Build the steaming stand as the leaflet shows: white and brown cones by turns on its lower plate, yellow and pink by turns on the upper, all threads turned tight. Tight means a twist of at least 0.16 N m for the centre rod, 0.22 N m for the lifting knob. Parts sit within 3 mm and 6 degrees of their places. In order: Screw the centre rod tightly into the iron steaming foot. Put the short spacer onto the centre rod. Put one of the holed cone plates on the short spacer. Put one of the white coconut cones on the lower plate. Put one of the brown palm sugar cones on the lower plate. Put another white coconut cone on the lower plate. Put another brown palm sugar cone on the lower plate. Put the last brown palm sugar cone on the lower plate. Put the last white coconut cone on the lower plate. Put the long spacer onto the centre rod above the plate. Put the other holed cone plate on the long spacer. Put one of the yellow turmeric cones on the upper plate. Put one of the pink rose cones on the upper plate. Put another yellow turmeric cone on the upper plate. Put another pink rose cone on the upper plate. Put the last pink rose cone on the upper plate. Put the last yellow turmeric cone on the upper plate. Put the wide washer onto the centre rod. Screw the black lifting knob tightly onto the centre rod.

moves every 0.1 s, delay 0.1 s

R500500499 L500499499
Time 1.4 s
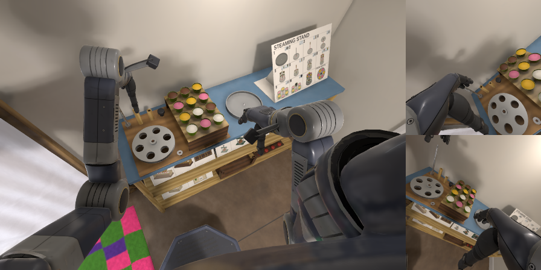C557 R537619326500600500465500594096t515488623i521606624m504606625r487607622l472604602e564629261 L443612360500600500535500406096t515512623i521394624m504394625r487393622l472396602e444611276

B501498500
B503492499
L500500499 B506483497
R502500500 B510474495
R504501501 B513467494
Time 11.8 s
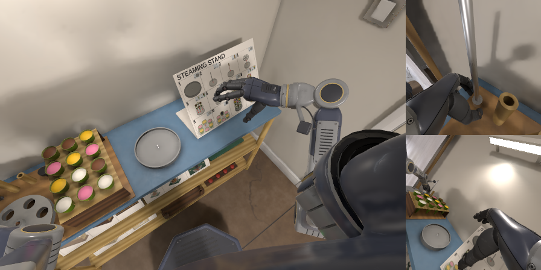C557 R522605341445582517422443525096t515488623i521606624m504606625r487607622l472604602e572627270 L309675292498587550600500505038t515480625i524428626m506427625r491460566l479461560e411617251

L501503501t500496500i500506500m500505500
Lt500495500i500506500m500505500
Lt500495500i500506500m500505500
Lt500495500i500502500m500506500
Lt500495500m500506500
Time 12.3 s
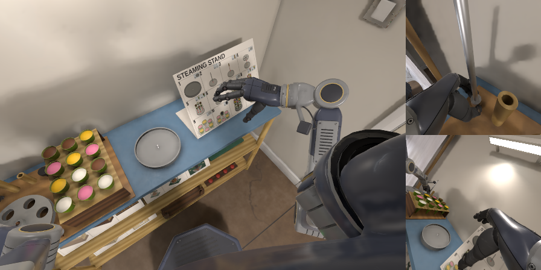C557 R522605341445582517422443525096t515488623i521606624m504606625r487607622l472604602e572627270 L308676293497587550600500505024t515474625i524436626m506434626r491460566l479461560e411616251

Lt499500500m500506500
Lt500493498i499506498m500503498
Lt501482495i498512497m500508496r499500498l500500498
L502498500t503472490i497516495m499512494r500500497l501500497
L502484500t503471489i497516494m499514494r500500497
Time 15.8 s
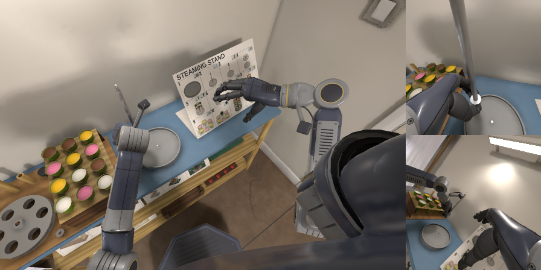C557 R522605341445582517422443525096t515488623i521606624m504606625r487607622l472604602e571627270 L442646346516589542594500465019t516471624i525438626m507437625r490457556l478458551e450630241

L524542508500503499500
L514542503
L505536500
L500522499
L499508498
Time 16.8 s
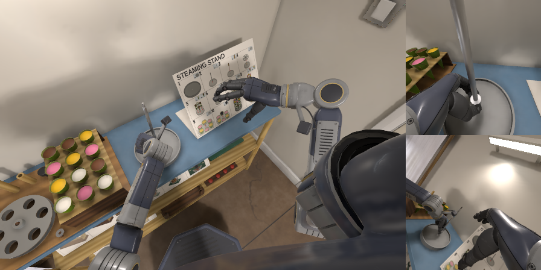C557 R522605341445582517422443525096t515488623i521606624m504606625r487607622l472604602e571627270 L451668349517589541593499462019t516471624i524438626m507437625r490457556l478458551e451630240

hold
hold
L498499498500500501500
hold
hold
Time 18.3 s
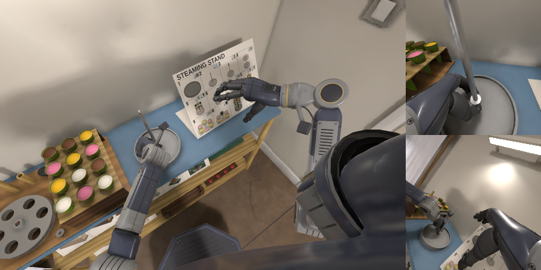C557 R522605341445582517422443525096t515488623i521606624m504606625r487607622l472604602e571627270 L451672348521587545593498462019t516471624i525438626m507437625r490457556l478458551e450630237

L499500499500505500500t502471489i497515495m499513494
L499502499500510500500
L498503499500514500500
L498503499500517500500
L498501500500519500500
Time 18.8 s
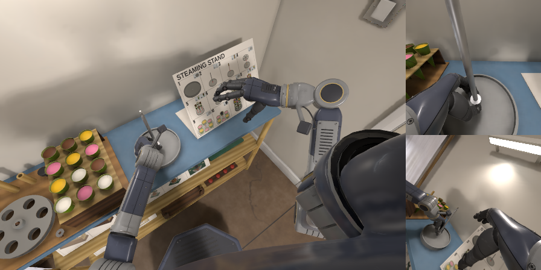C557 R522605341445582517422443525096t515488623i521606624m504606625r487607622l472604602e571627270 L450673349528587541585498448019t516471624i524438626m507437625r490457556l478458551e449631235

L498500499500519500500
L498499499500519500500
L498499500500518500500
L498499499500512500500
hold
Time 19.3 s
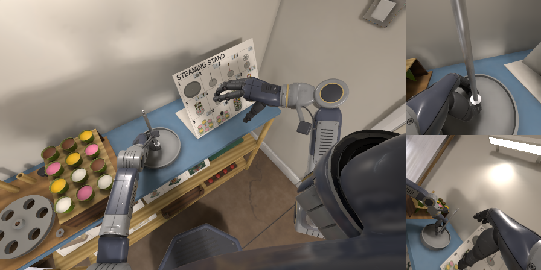C557 R522605341445582517422443525096t515488623i521606624m504606625r487607622l472604602e571627270 L450674349539587529563498422019t516471624i524438626m507437625r490457556l478458551e448631234

hold
L499499498
L499500498t502478493i498512496m499510496
L499500498500502499500t500492498i499504499m500504499
L499500498500504500500t500501500i500499500m500499500
L499501499500504500500t500502500i500498500m500498500
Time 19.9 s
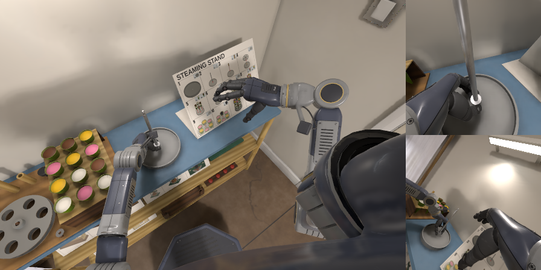C557 R522605341445582517422443525096t515488623i521606624m504606625r487607622l472604602e571627270 L450674349541587528560498420020t516472625i525437626m507436625r490457556l478458551e447631234

L503501498t500503500i500497500m500497500
L517501497500498500500t499503500i500496500m500496500
L528502499500495500500t499503500i499493500m500495500r500500503l500502504
L510502513500496499500i499496499m500498499r500501504l500501503
L482501523499497500500t499500500m499503499r500502507l501502506
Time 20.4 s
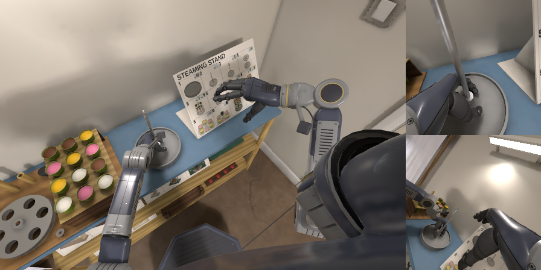C557 R522605341445582517422443525096t515488623i521606624m504606625r487607622l472604602e572627270 L457675350540587529561498421034t516477625i524430626m507426626r490458558l478460553e448631234

L476499509500498500500i500501500m499501500l501500503
L483499488500498500500m500502500r500499503l500500503
L480499484500498500500t497496499r500500502l500500502
L478499487500498500500t495494499r500500502
L493499476500498500500t494490498
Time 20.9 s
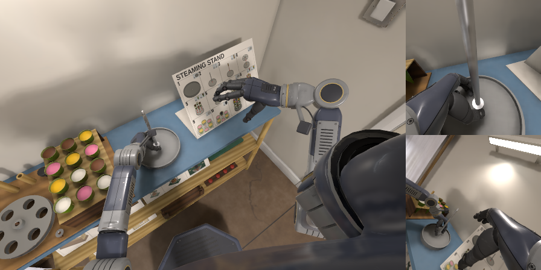C557 R522605341445582517422442525096t515488623i521606624m504606625r487607622l472604602e571627270 L446675350539587530564497423039t518484625i524430626m507430625r490459564l478460558e447631236

L514499467500498500500t497489498r500501501l501500501
L522500486500498500500t500498499
L520499512501498500500t501501500
L526499520500499500500t502503501i500503499
L530499517500500500500t501502501i501507499
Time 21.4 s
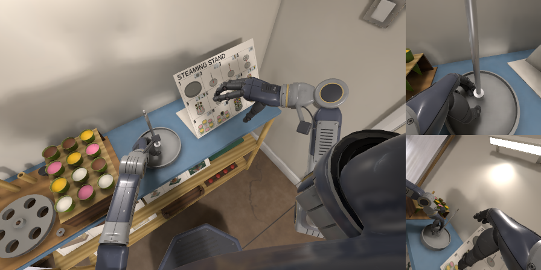C557 R522604341445582517422443525096t515488623i521606624m504606625r487607622l472604602e572627271 L452675347537587532568498427033t514475624i524424626m506428625r490460566l479461559e448631230

L507500520500500499500i500507499
L480500523500499499500i500502500m500509499
L475498507500498500500i500499500m500505499
L484499487500498500500m500501500
L481499483500498500500t498497499m500499500
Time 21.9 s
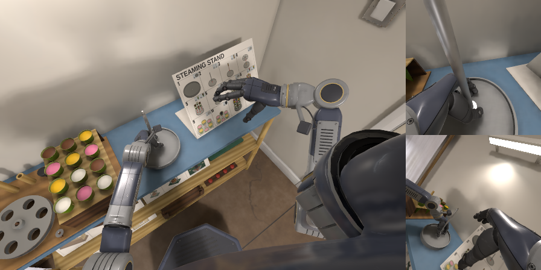C557 R522605341445582517422443525096t515488623i521606624m504606625r487607622l472604602e571627270 L450675353537587533570498428033t518480625i524431625m507432625r490460566l479460559e447630239

L479499485500498500500t496495499
L495499476500497500500t495490498
L517500469t497489499
L523500488500498500500t500497500
L518499513t501501500
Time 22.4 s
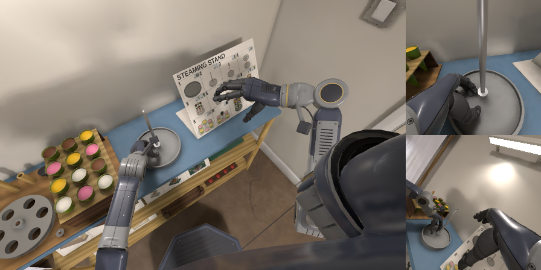C557 R522605341445582517422443525096t515488623i521606624m504606625r487607622l472604602e572627270 L450675342535587534573497431030t513474624i524427626m507431625r490460566l479460559e448631228

L524499522501499500500t501503500
L528499520i501507499
L506499521500500500500i500507499
L478500521500499500500i500502500m500509499
L474499505500498499500i500499500
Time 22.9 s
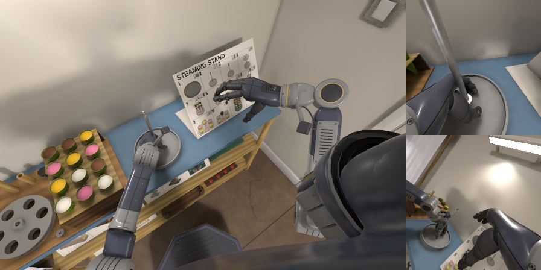C557 R522605341445582517422443525096t515488623i521606624m504606625r487607622l472604602e571627270 L454675353534587536575498434030t514476624i524432625m507429625r490460566l479460559e448631237

L484499485500498499500m500501500
L483499481500498500500t498496500m500499500
L481499484500498500500t497494500
L498499476500497500500t496491499
L519500470t498490499
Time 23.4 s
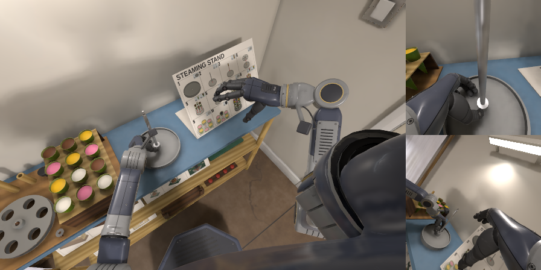C557 R522605341445582517422443525096t515488623i521606624m504606625r487607622l472604602e571627271 L445675348533587537577497437034t515480625i524431625m506431625r490460566l479460559e447631234

L523500490500498500500t500498500
L517499515t501501500
L523499524500499500500i500502500
L526499522i500506500
L504499521500500500500t500501500i500507500
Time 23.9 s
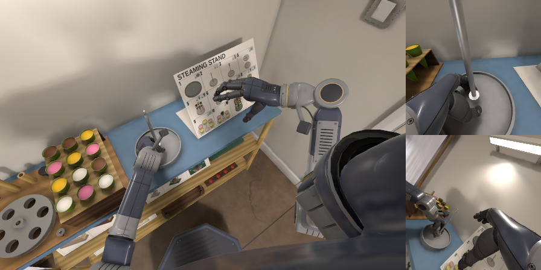C557 R522605341445582517422443525096t515488623i521606624m504606625r487607622l472604602e572627271 L455675349531587538580498441035t515476624i524428626m506424626r490460566l479460559e449631234

L477500519500499500500i500502500m500508498
L474499503501498499500i500499500m500504499
L486499484501498499500m500501500
L484499480500498500500m500499501
L481500482500498501500t495494499m500499500
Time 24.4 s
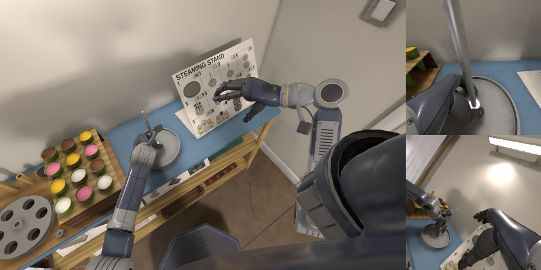C557 R522605341445582517422443525096t515488623i521606624m504606625r487607622l472604602e571627270 L448675351530587539582498442036t519482625i524430626m506431625r490460566l479460559e448630237

L499500476500498500500t495491499m500499500
L522500472500498500500t497489498
L525499492500498500500t500497500
L515499517500498500500t501501500
L520499526500499500500
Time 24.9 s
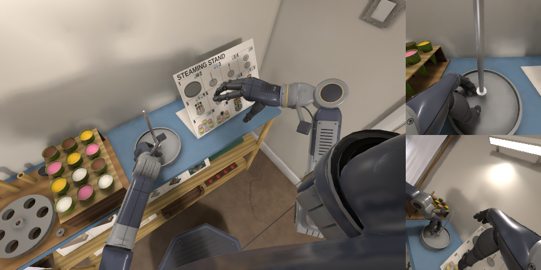C557 R522604341445582517422443525096t515488623i521606624m504606625r487607622l472604602e571627271 L451675344528587540584498446030t514474624i523427626m506430625r490460566l479460559e448631229

L524499524500500500500i501506499
L502499521500500499500
L475500517500499500500i500501500m500509499
L473499500500498500500m500504499
L487499483501498499500m500501500
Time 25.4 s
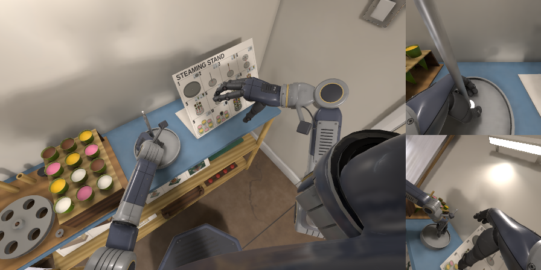C557 R522605341445582517422443525096t515488623i521606624m504606625r487607622l472604602e571627270 L449675355527587541586498448032t515478624i524431625m506431625r490460566l479460559e449630241

L485500479500498500500m500499500
L483499480500498500500t496495499
L501500475500497500500t495491499
L524500474t497490499
L525500495500498500500t500498500
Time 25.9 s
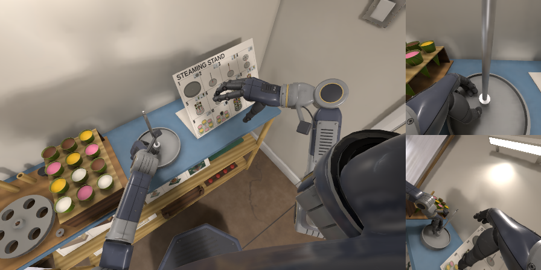C557 R522605341445582517422443525096t515488623i521606624m504606625r487607622l472604602e571627270 L448675343526587542588497452030t514476624i524430625m506430625r490460566l479460559e448631232

L514499518500498500500t501501500
L518499528500499500500
L522499526t501501500
L500499521500500499500i500506499
L474500514500499499500i500501500m500508499
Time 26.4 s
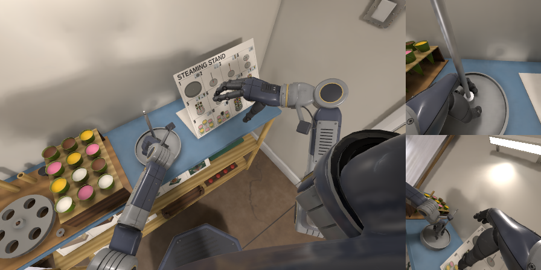C557 R522605341445582517422443525096t515488623i521606624m504606625r487607622l472604602e572626270 L456675352524587543589498455033t515476624i524430626m506425626r490460566l479460559e450630239

L478499496500498500500m500504499
L498499480m500501500
L504500481501499500500m500499500
L503499491
L501499498500500500500
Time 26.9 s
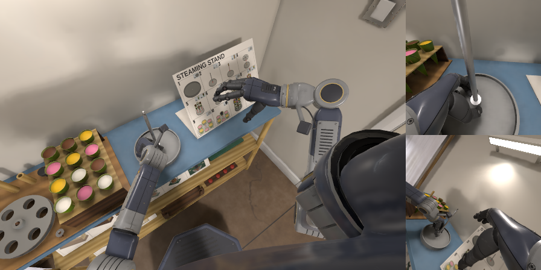C557 R522605341445582517422443525096t515488623i521606624m504606625r487607622l472604602e571627271 L451675349523587544591498458031t515476624i524430626m506431625r490460566l479460559e449631237

hold
hold
hold
L516499505
L525499511
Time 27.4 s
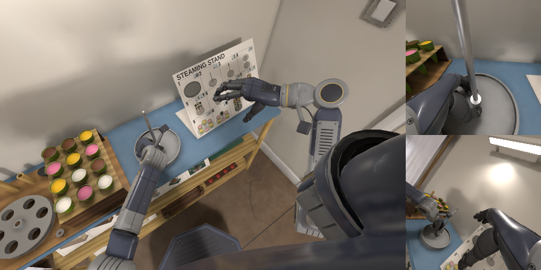C557 R522605341445582517422443525096t515488623i521606624m504606625r487607622l472604602e571627270 L451675349523587544591498458031t515476624i524430626m506430625r490460566l479460559e449631237

L501499515
L474500513m500507499
L474499498
L489499482
L488499477m500499500
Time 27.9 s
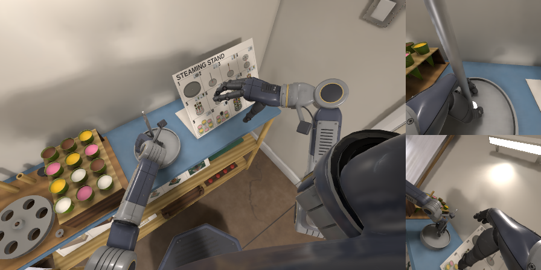C557 R522605341445582517422443525096t515488623i521606624m504606625r487607622l472604602e571627270 L449675352523587544590498457033t518479625i524430626m506431625r490460566l479460559e449630241

L485499479t495496499m500499500
L502500476t495492499
L526500476t497491499
L525500496t500498500
L512499519t501501500
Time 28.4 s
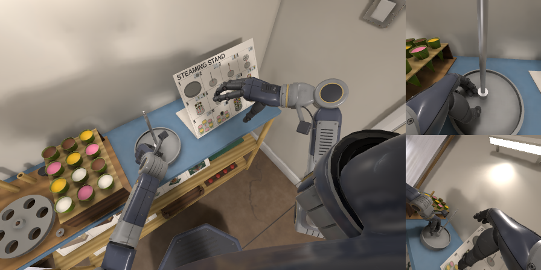C557 R522605341445582517422443525096t515488623i521606624m504606625r487607622l472604602e572627271 L452675342522587544591498458030t513475624i523429626m506430625r490460566l479460559e448631231

L516499529
L521499527t501501500i501506499
L499499521
L473500514i500501500m501509499
L473499497m500505499
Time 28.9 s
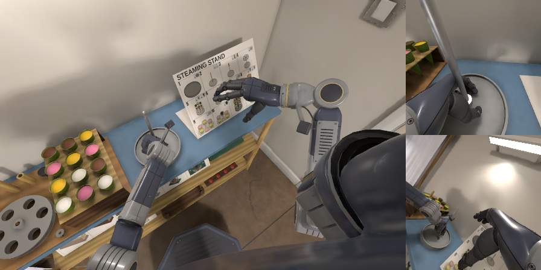C557 R522605341445582517422443525096t515488623i521606624m504606625r487607622l472604602e571626270 L452675354522587544591498458031t515476624i524431625m506429625r490460566l479460559e450629242

L489499482m500501500
L488500478m500499500
L485499479t496495499
L502500475t493491499
L525499476t496490499
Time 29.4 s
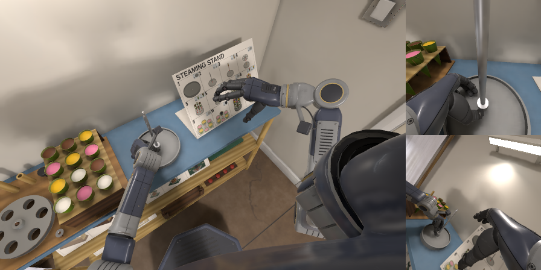C557 R522605341445582517422443525096t515488623i521606624m504606625r487607622l472604602e571627270 L445675346523587544591498458034t515479625i524431626m506430625r490460566l479460559e448631235

L525500496t500498500
L512500519t502501500
L517500530t502502500
L523499532
L504498530t500501500
